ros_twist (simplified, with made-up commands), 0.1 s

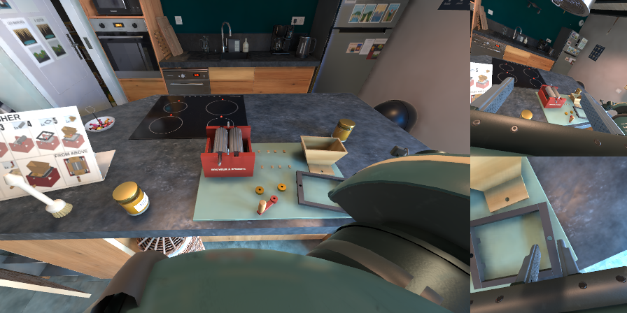R 162 -515 73, 29 -24 -93, -65 -76 -1, 29. L 342 389 476, 58 -81 -7, -78 -58 22, 110. Base. Head -28 44. Camera 102 -39 496, 63 -34 -70, -47 -88 0

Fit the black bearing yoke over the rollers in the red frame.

right_twist: {linear: {x: -0.001, y: -0.004, z: -0.002}, angular: {x: 0.00, y: 0.00, z: 0.00}}
right_gripper: {position: 0.029}
left_twist: {linear: {x: 0.000, y: 0.000, z: 0.000}, angular: {x: 0.00, y: 0.00, z: 0.00}}
left_gripper: {position: 0.110}
cmd_vel: {linear: {x: 0.000, y: 0.000}, angular: {z: 0.00}}
head: {pan: 0.00, tilt: 0.00}
